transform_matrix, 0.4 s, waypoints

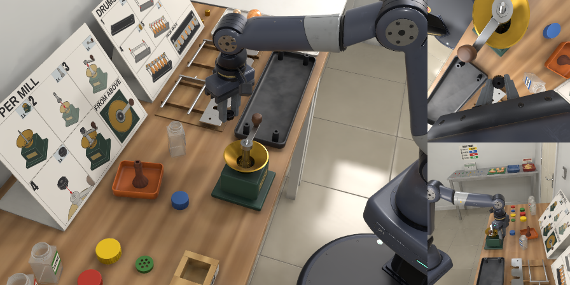R 339 -417 140, 0 -1 -100, 100 -3 0, 26. Camera 975 278 976, -46 -54 -70, -76 64 0
matrix: 0.033 0.999 0.004 0.339 0.999 -0.033 -0.007 -0.417 -0.007 0.004 -1.000 0.140; gripper: 0.026

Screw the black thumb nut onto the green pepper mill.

matrix: -0.430 0.903 0.001 0.365 0.903 0.430 -0.004 -0.349 -0.004 -0.001 -1.000 0.203; gripper: 0.000
